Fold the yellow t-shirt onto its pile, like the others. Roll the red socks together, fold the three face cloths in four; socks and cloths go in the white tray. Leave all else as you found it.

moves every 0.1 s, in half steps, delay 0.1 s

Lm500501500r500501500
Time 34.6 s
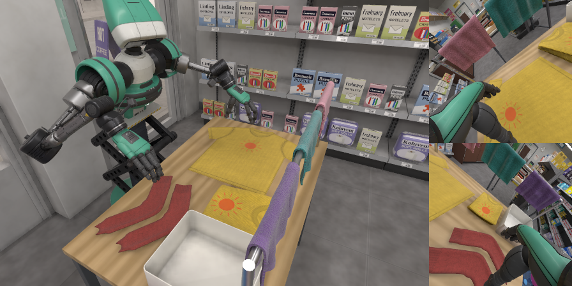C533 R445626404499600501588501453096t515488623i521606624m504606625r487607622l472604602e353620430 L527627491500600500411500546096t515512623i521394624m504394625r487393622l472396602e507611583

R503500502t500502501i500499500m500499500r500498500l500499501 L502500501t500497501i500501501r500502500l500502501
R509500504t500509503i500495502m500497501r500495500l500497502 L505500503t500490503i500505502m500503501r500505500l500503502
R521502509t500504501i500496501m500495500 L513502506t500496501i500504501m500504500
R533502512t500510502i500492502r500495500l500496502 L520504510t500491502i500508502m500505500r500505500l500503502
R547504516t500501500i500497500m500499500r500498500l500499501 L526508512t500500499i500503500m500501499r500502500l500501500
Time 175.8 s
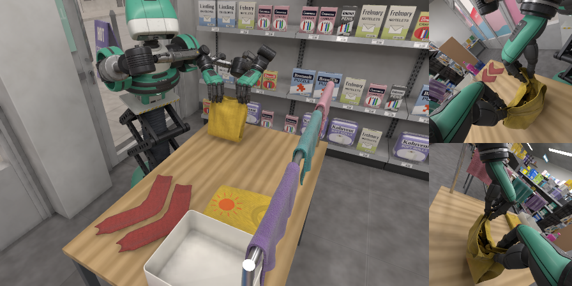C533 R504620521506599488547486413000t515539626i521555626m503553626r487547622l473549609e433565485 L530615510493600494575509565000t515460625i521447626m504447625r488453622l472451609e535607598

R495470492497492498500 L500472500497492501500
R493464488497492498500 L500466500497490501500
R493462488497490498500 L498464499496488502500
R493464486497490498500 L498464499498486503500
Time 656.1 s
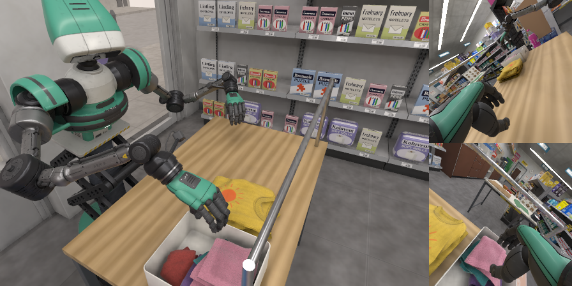C533 R495623354516599493590483461047t515516624i521577626m504578626r487578622l472580610e384604371 L520638503505591458489542590032t515477625i521430626m504429625r488429622l472427609e447642567

R481488514502500508500t500499500m500501500r500502500l500501500
R487492513501500506500t500499500r500501500
R492494509502500504500
R496496502
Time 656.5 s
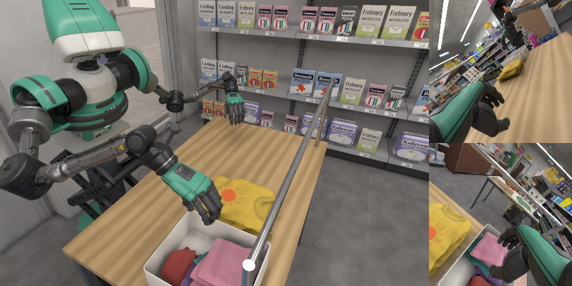C533 R491620358510599495591488461049t515515624i522579626m504579626r487580622l472581610e383603371 L520638503505591458489542590032t515477625i521430626m504429625r488429622l472427609e447642567

hold
hold
hold
R496500502t500499500i499502500m500501500r500501500l500502500 Lt500502500i500498500m500498500r500498500l500498500
R494500506t500498500m500502500r500502500 Lm500499500
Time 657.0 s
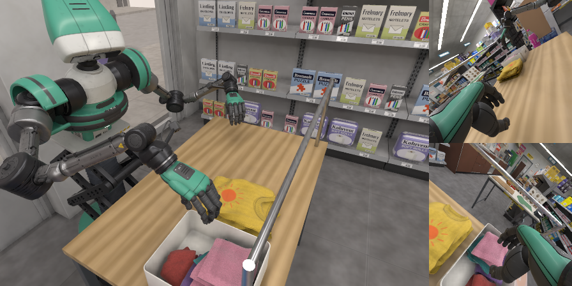C533 R491620358510599496591489461049t515514624i522579626m504579626r487580622l472581610e383603371 L520638503505591458489542590032t515477625i521430626m504429625r488429622l472427609e447642567

R488498507499498497500i500503500r500503500l500503500 Lt500504500i500496500m500497500r500497500l500496500
R485498509t500498500r500502500 Lt500502500i500498500m500499500r500499500l500499500
R479498510498498496500t500498500i500502500m500502500r500502500l500502500 Lt500504500i500496500m500496500r500497500l500496500
R476498515498498496500t500498500 Lt500501500i500499500m500499500r500499500l500499500
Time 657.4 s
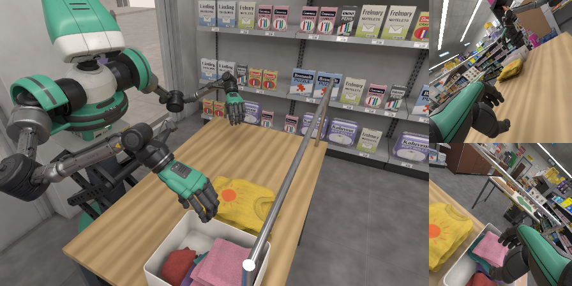C533 R489620359511599495591488461053t515513624i521582626m504581626r487582622l472585610e381603370 L520638503505591458489542590038t515480625i521426626m504426626r488426622l472424609e447642567

R472498518499498494500t500497500i500502500m500503500r500502500l500502500 Lt501504500i500496500m500496500r500496500l500496500
R468498520499496494500i500502500r500502500 Lt501502500i500499500m500499500r500498500l500499500
R464498522499496494500t500497500i500503500m500503500r500503500l500502500e455498488 Lt500505500i500496500m500495500r500495500l500496500
R463496524497496493500e453494489 Lt500502500i500499500m500499500r500499500l500499500
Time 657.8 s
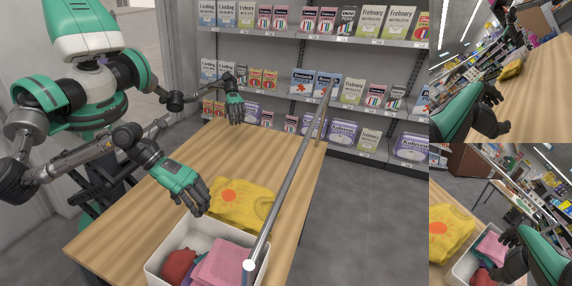C533 R484620363515599494592484463059t515510624i521584626m504584626r487584622l472587610e374605368 L520638503505591458489542590045t515483625i521423626m504423626r488423622l472421609e447642567

R460498524497498493500t500498500i500502500m500502500r500502500l500502499 Lt500505500i500495500m500495500r500495500l500495500
R459498526497496493500t500497500i500503500m500503500r500503500l500502499 Lt500501500i500498500m500499500r500499500l500498500
R457498527497496493500 Lt500505500i500495500m500495500r500495500l501496500
R457498527497496493500t500497500i500503500m500503500r500503500l500504499 Lt500502500i500498500m500498500r500499500l500499500
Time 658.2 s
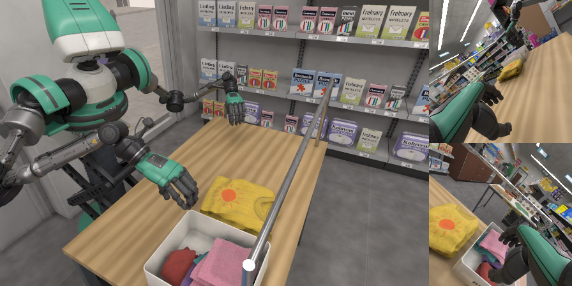C533 R476619367520598492591479466064t515507625i521586626m504586626r487587622l473587610e364604366 L520638503505591458489542590052t515487625i521419626m504419626r488419622l472416609e447642567

R457498527499496494500 Lt500505500i500495500m500495500r500495500l500496500
R457498527500496493500t500497500i500502500m500502500r500502500l499505498 Lt500502500i500498500m500498500r500498500l500498500
R457496527498496492500 Lt500505500i500496500m500496500r500495500l501498500
R457498527497496493500t500497500i500502500m500503500r500503500l500503499 Lt500503500r500497500l500498500
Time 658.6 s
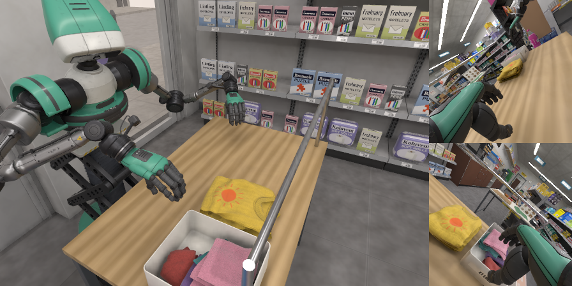C533 R467619373525596491591474468069t515505625i521589626m504589626r487590622l473590609e353602365 L520638503505591458489542590060t515491625i522415626m504415626r487415622l472413609e447642567

R459498526497496493500r500502500 Lt500505500i499496500m500496500r500496500l500496499
R462500526499496494500t500498500i500503500m500503500r500503500l499505498 Lr500497500
R464498522499498494500 Lt500504500i500496500m500496500r500496500l500497499
R468498520499498494500t500498500i500503500m500502500r500502500l500503499 Lt500503500i500496500m500496500l500496498
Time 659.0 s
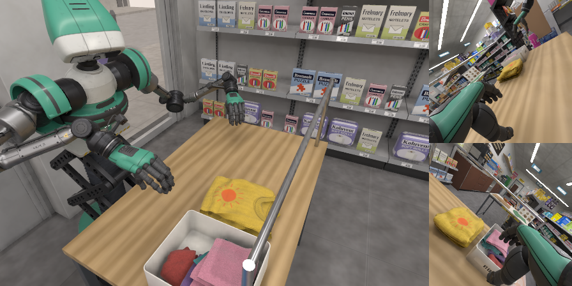C533 R459618378530595490590468471075t515502625i521591626m504592626r487592622l473593608e342597366 L520638503505591458489542590068t515495625i521412626m504412626r487411622l473411609e447642567

R469498518499498494500 Lt500504500m500496500r500496500l499495498
R473498516499496494500t500497500i500502500m500502500r500502500l499504498 Lt500504500i500497500m500496500r500496500l500495498
R477498514 Li500497500
R482500512499498497500t500497500i500502500m500503500r500503500l499503499 Lt500504500i500496500m500496500r500496500l499494498
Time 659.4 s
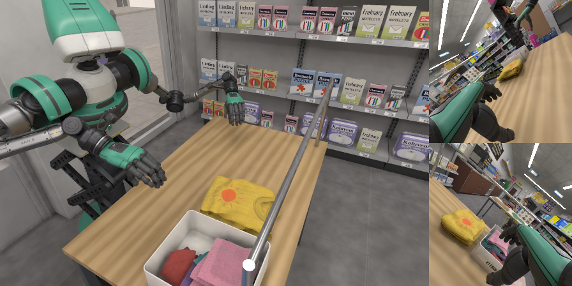C533 R453618382534593489589464473080t515499625i521594626m504594626r487595622l473595607e333591368 L520638503505591458489542590077t515500625i521408626m504407626r487406622l473408608e447642567

R487500509
R492500505
hold
hold
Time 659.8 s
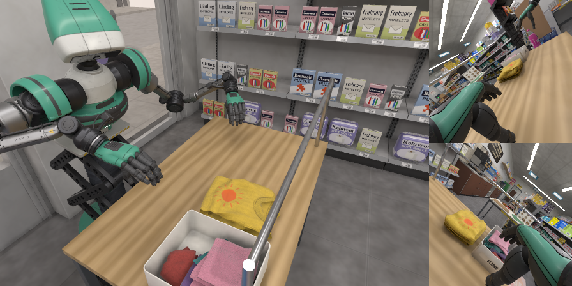C533 R451618384536593489589463474085t514497624i521596626m504597626r487597622l472597606e330588369 L520638503505591458489542590085t515503625i521404626m504403626r487403622l472402606e447642567

hold
hold
hold
hold
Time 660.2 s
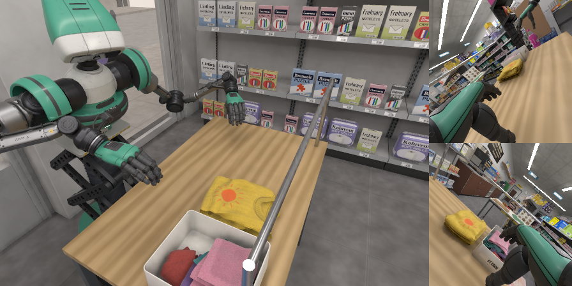C533 R451618384536593489589463474085t514496624i521596626m504597626r487597622l472597606e330588369 L520638503505591458489542590085t515504625i521403626m504403626r487403622l472402606e447642567

hold
hold
hold
hold
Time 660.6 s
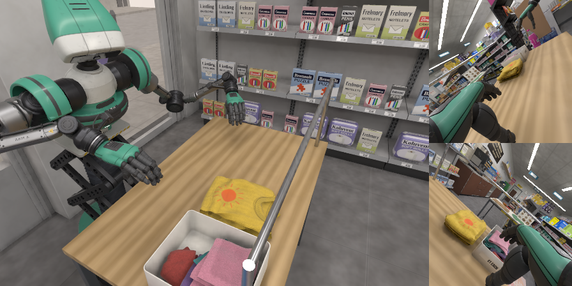C533 R451618384536593489589463474085t514496624i521596626m504597626r487597622l472597606e330588369 L520638503505591458489542590085t515504625i521403626m504403626r487403622l472402606e447642567

done
